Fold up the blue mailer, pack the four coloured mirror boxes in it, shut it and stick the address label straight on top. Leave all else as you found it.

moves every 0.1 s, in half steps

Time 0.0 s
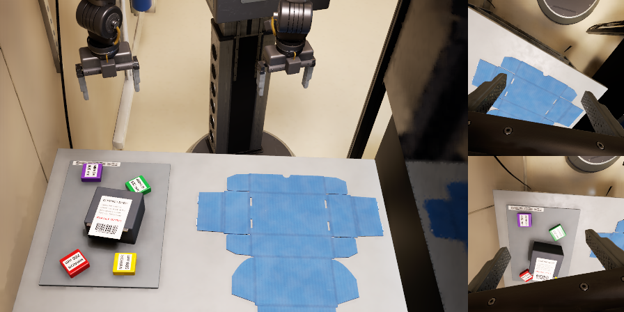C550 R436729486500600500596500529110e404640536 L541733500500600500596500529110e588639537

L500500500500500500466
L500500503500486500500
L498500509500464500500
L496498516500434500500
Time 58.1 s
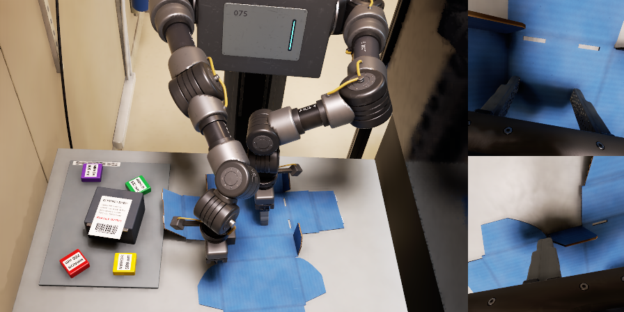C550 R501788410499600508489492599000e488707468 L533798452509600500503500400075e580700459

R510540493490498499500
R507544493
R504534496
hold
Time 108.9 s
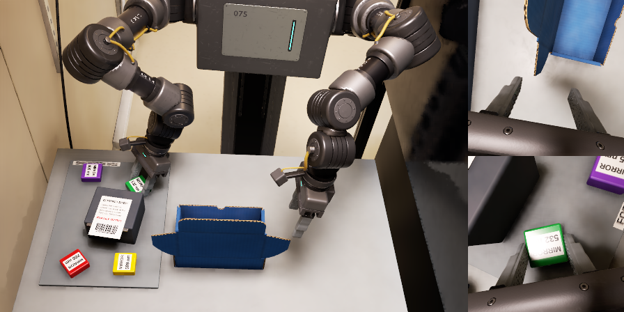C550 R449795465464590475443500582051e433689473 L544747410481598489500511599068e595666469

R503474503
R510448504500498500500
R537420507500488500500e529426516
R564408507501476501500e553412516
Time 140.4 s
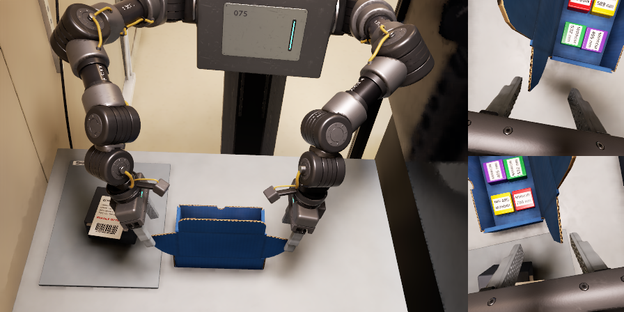C550 R466760409534593490500490401068e426680478 L542760409481598490501510599068e593674465

hold
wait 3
L501498501
hold
hold
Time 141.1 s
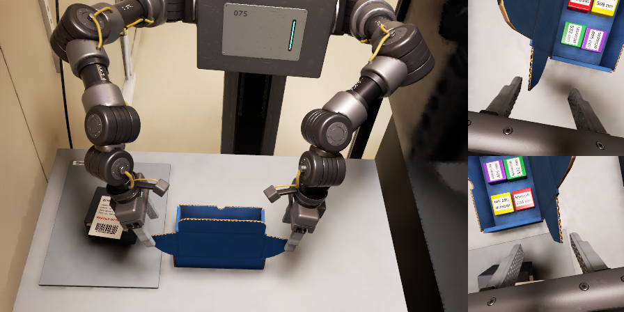C550 R466760409534593490500490401068e426680478 L542760409481598490501510599068e594674465

hold
R500500500500500500460 L499500501500498500460
R500500500500500500460 L499502501500498500460
R500500500500500500460 L499502501500498500460
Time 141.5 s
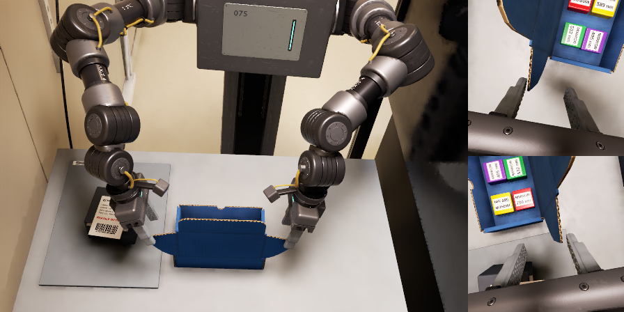C550 R466760409534593490500490401051e426680478 L541760409481598490500510599048e594674465

R501500501500500500460 L500502500500500500460
R501500501500500500460 L500500500500500500460
R501500501500500500470
hold
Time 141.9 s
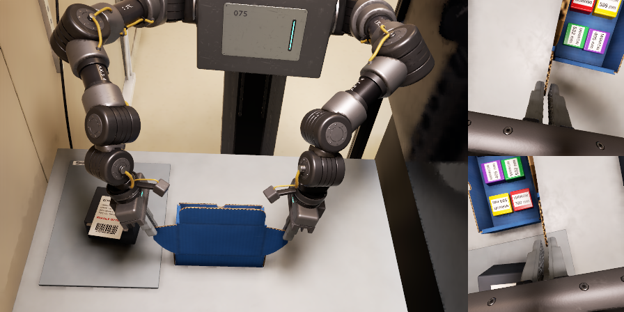C550 R466760409534593490500490401008e426680478 L541760409481598490500510599008e594674465

R500500503500502500500 L500500503500496500500
R500500508500518497500 L499500510500480503500
R502502518498538496500 L498502517499462504500
R504502528498556493500 L495502526497446506500
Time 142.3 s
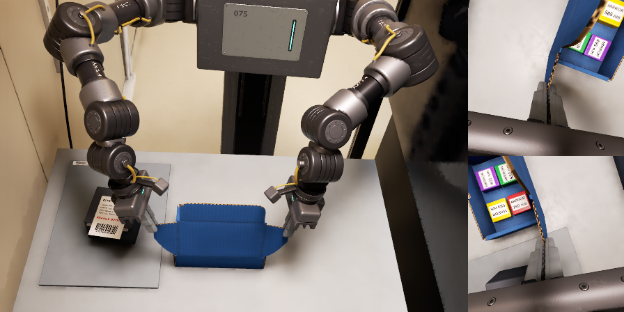C550 R467760412533593484483489402002e422681480 L541760411481597486482511598002e596674465

R508504535497564492500 L490504532496436507500
R513504536495568490500 L487504532496430510500
R517506535495570490500 L484506532496430510500
R521506530495570487500 L481504529496430510500e492500500
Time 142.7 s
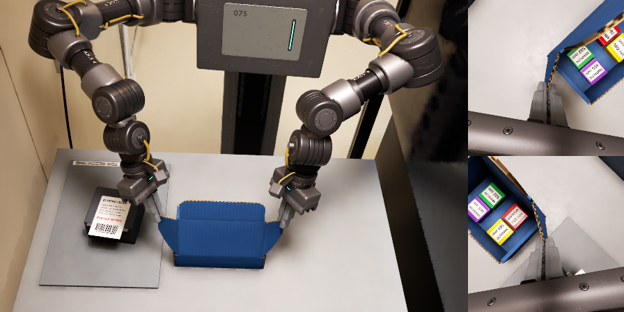C550 R469761418527590466440488421002e411684486 L539761418485596475439511579002e600675465

R525506529495570487500e497500503 L478506526496430510500
R527508527494568489500 L475506524493432510500
R528508526492566488500 L474508522492434512500
R531512523489564485500 L474510522488436513500
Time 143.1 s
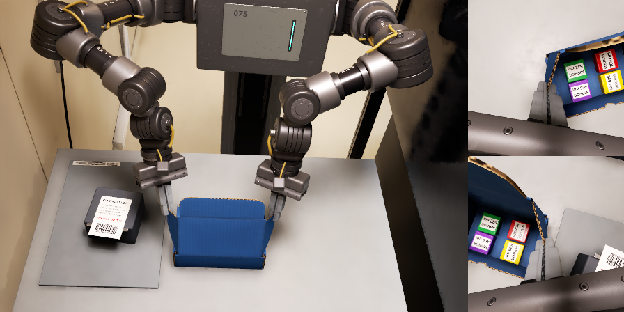C550 R474762424515586451410492458002e412684486 L534762422492593464410508542002e595676465

R531512520487562485500 L474512519486436515500
R530514517484556485500 L472512518484442515500
R526516516482550487500 L477514517481448515500
R520520516478540488500 L481518518476460514500e446508502
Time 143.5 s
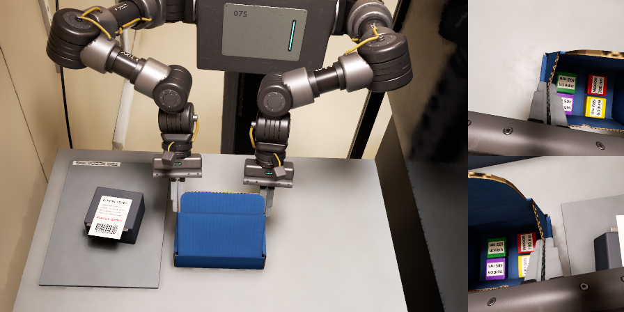C550 R479765427502578438400498495002e422684479 L529765426499587451400501504002e585678464

R515524516474528490500 L487520518472472510500e442498509
R508528518469516493500e560516471 L492526517468486506500e435494514
R502532518465506497500e572514469 L496528519463496501500e431506513
R498534517465498503500e592512468 L501530517463502499500e427518511
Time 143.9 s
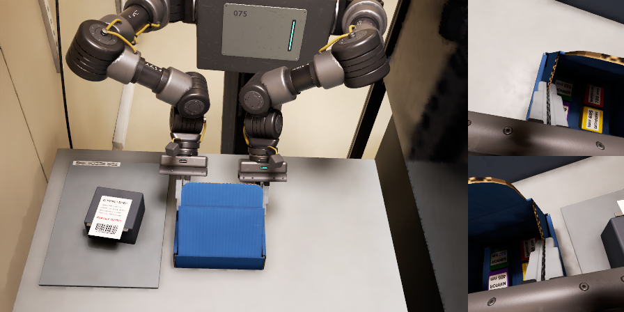C550 R481770430498561421400503504002e434687473 L528770429501574432400497495002e573678466

R496532513468494506500e613514466 L503528514466506496500e423522516
R498520509479494505500e588510478 L503518508479506497500e444512514
hold
hold
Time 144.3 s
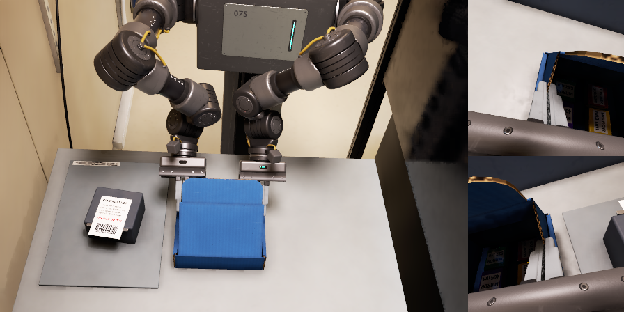C550 R480773432500551414400502501002e450689469 L528773431500564423400499498002e562681468

hold
R500502500 L500500500500500500540
L500500500500500500540
L500500500500500500540
L500500500500500500540
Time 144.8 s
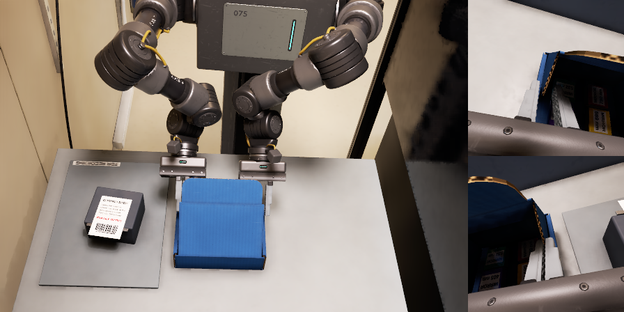C550 R480773432500551414400501501002e450689469 L528773431501564423400499498028e562681468

L500500500500500500527
hold
hold
hold
hold
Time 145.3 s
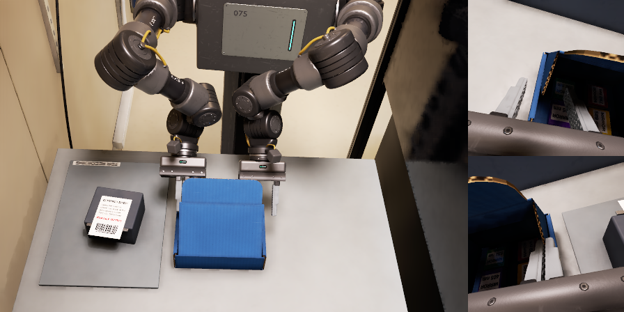C550 R480773432500551414400501501002e450689469 L528773431501564423400499498055e562681469

L502502507506500500500
L501506517511502500500
L501510528517502499500
L506510535521502501500
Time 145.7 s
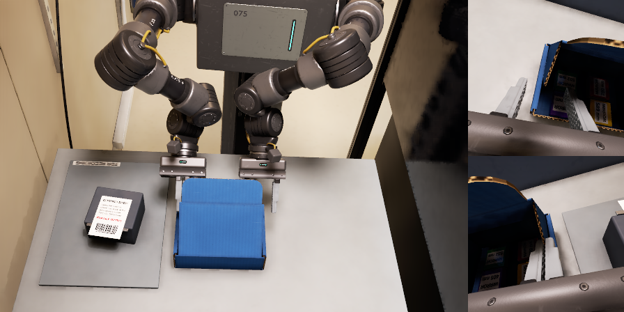C550 R480773432500551414400501501002e450689469 L528774435500570429400499499055e564680468

L535498530524496506500
L565486521525490515500
L585478514526486519500
L583472511526480524500
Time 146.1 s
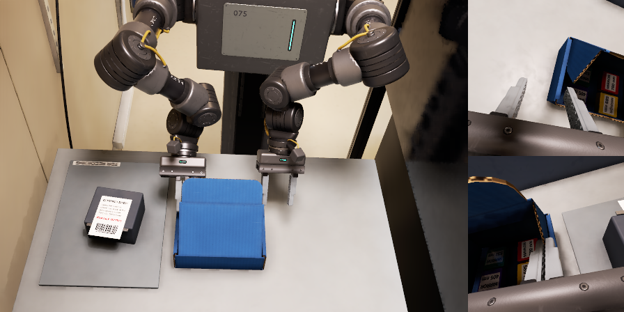C550 R480773432500551414400501501002e450689469 L541771439497581441401491492055e582676465

L551436504525456534500e610448517
L513396498524428544500
L477372490522412550500
L458374483523408551500
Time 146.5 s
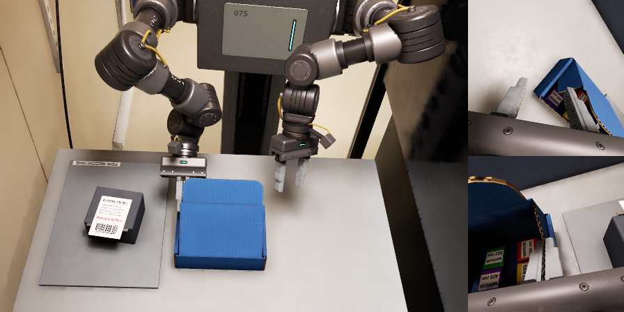C550 R480773432500551414400501501002e450689469 L543752438496588453423467445055e599664470

L437390471523406551500
L418414462523408551500e457482512
L395444455523408551500e428490507
L385476451520414549500e415510498
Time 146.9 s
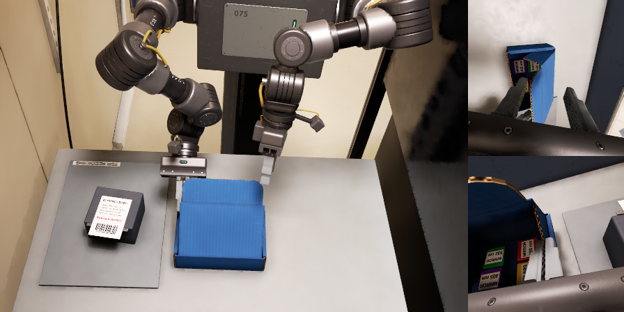C550 R480773432499551414400501501002e451689469 L526736431490593464485463408055e592659473

L390518451514444532500e408534488
L408552461505476515500
L446560494494496503500
L478552524490500499500
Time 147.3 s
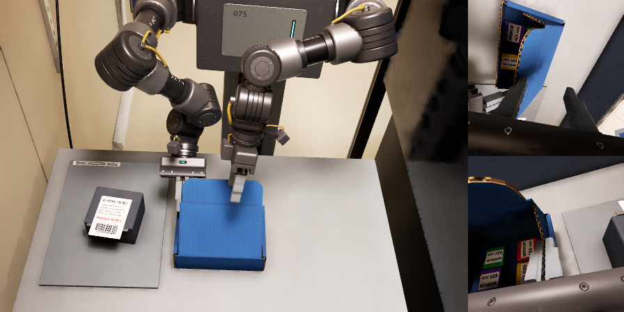C550 R480773431500551414400501501002e451688469 L510744426487593465506465406054e576666471

L499544537489500500500
L503544532489500500500
L502548521
R500498500 L500548511494502497500
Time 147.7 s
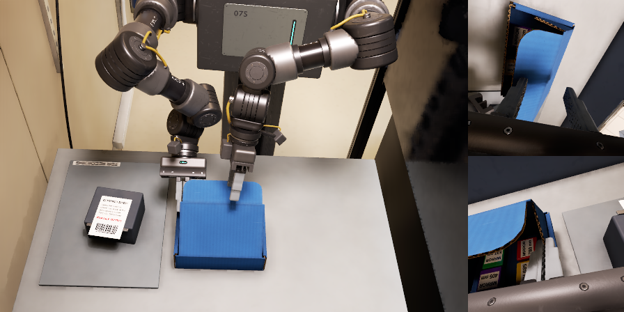C550 R480773432500551414400501501002e451689469 L510751431487590459507459409054e576669469

L500544503496500499500
L501540499496500499500
L501530496
L503520497
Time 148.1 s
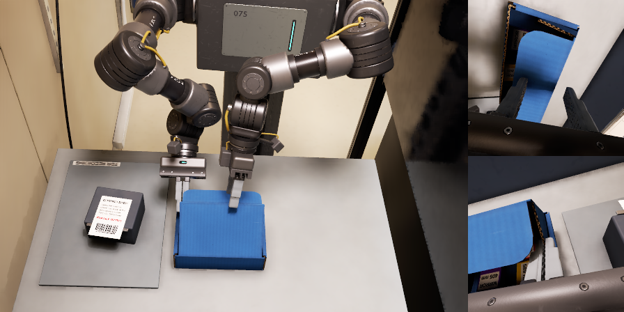C550 R480773432500551414400501501002e450689469 L510758431488589457507457410054e575674468

L501502501504502498500
L500486506510504498500
L500476506514504499500
L502476504513504501500e506484505
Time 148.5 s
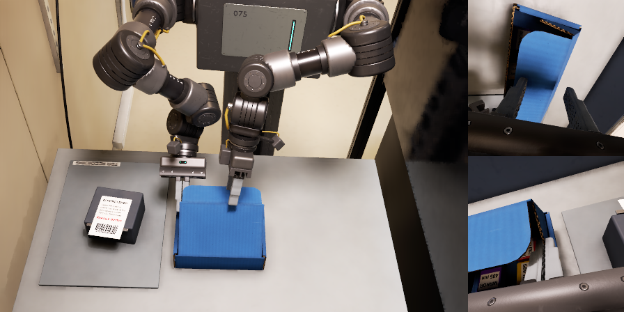C550 R480773432500552414400501501002e450688469 L510755432487592463506464407055e576673468

L501486501508502500500
hold
hold
hold
